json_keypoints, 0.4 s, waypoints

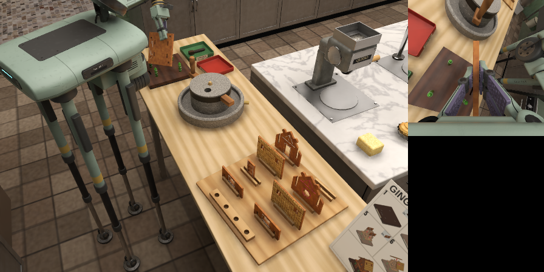R 538 131 223, -36 -55 -75, -89 -5 46, 10. Base. Camera -468 -1137 1045, 51 52 -69, 68 -73 -5
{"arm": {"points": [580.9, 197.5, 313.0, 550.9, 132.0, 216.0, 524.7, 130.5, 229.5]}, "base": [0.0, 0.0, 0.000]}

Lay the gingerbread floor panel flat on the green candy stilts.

{"arm": {"points": [587.8, 221.6, 294.7, 548.4, 141.5, 213.9, 533.7, 138.0, 227.0]}}
